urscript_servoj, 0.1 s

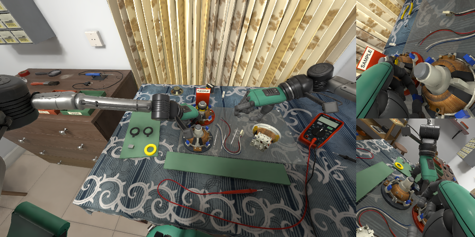R joints 89 38 -84 71 138 -73 -86, 543 -75 106, -9 33 -94, -26 90 35, 22, tips 17 21 106, 17 73 108, 6 44 74, -10 40 66, -22 39 59. L joints 98 55 -106 119 42 -47 46, 517 119 35, 14 10 -99, -82 57 -5, 2, tips 18 -34 106, 19 -57 108, 7 -45 63, -10 -42 56, -22 -42 51. Torso joints 180. Base. Head 18 36. Camera 172 27 473, 63 25 -73, 30 -95 -6
servoj([1.5532, 0.6690, -1.4688, 1.2325, 2.4172, -1.2793, -1.4954]) # right
rq_move(197) # right
set_thumb([0.017, 0.021, 0.106]) # right
set_index([0.017, 0.073, 0.108]) # right
set_middle([0.006, 0.044, 0.074]) # right
set_ring([-0.010, 0.040, 0.066]) # right
set_little([-0.022, 0.039, 0.059]) # right
servoj([1.7049, 0.9681, -1.8504, 2.0760, 0.7276, -0.8275, 0.8064]) # left
rq_move(250) # left
set_thumb([0.018, -0.034, 0.106]) # left
set_index([0.019, -0.057, 0.108]) # left
set_middle([0.007, -0.045, 0.063]) # left
set_ring([-0.010, -0.042, 0.056]) # left
set_little([-0.022, -0.042, 0.051]) # left
set_torso([0.180])
set_base([0.000, 0.000, 0.0000])
set_head([0.3149, 0.6273])

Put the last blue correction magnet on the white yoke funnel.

servoj([1.5525, 0.6688, -1.4688, 1.2317, 2.4175, -1.2796, -1.4963]) # right
rq_move(196) # right
set_index([0.016, 0.073, 0.108]) # right
set_middle([0.006, 0.043, 0.074]) # right
set_little([-0.021, 0.039, 0.059]) # right
servoj([1.7206, 0.9796, -1.8726, 2.0638, 0.7634, -0.7784, 0.8165]) # left
rq_move(255) # left
set_thumb([0.018, -0.042, 0.102]) # left
set_index([0.021, -0.047, 0.103]) # left
set_middle([0.007, -0.045, 0.062]) # left
set_ring([-0.010, -0.042, 0.057]) # left
set_little([-0.021, -0.042, 0.051]) # left
